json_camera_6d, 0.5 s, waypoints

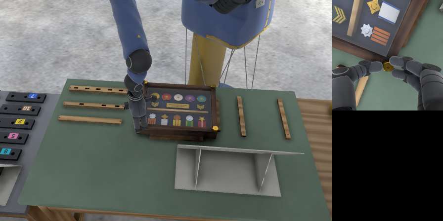R -120 58 1276, -1 63 78, 27 75 -60, 16, tips 0 -22 159, 15 13 160, -15 20 160. Base. Camera 1094, 1 -63 -78
{"arm": {"position": [-0.120, 0.058, 1.276], "rotation": [0.964, -0.202, 0.173, 0.266, 0.752, -0.603], "gripper": 0.016, "thumb": [0.000, -0.022, 0.159], "index": [0.015, 0.013, 0.160], "middle": [-0.015, 0.020, 0.160]}, "base": [0.000, 0.000, 0.000]}

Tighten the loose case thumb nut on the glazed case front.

{"arm": {"position": [-0.120, 0.059, 1.276], "rotation": [0.952, 0.244, -0.183, -0.305, 0.742, -0.598], "gripper": 0.000, "thumb": [0.000, -0.008, 0.152], "index": [0.015, 0.001, 0.155], "middle": [-0.015, 0.009, 0.155]}, "base": [0.000, 0.000, -0.001]}
